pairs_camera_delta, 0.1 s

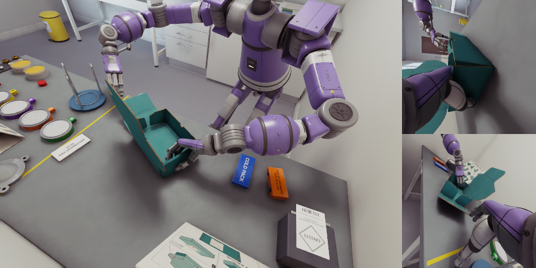R -357 -194 812, -10 85 52, 40 51 -76, 96, tips 15 -12 123, 21 106 124, 4 98 126, -12 94 124. L -84 109 635, -58 79 18, 67 59 -45, 5, tips 15 -40 123, 21 -59 124, 4 -61 124, -12 -61 121. Base. Camera 1378, 8 -67 -74

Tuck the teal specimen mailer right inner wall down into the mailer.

R: position x=+0 y=+1 z=+0 thumb thumb_x=+0 thumb_y=+0 thumb_z=+0 index index_x=-1 index_y=-1 index_z=+0 middle middle_x=+0 middle_y=+8 middle_z=-1 ring ring_x=+0 ring_y=+13 ring_z=-2 | L: position x=+0 y=+6 z=+3 rotation rx=-0.7 ry=-0.4 rz=+0.4 grip=-5 thumb thumb_x=+2 thumb_y=-12 thumb_z=-4 index index_x=+0 index_y=+7 index_z=-2 middle middle_x=+0 middle_y=+3 middle_z=-2 ring ring_x=+0 ring_y=+3 ring_z=-1 | base forward=+0 left=+0 turn_left=+0.0
